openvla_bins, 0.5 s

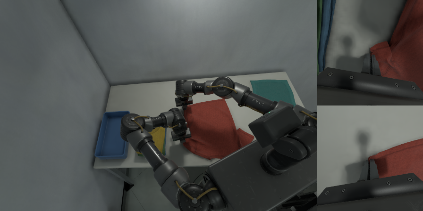R 184 19 1240, 17 51 84, 98 -18 -9, 3. L 155 222 1103, 22 52 82, 96 -24 -11, 2. Base. Camera 1074, -14 -55 -83

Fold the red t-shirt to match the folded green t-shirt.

134 120 117 124 112 140 2 141 108 101 126 111 142 0 128 128 128
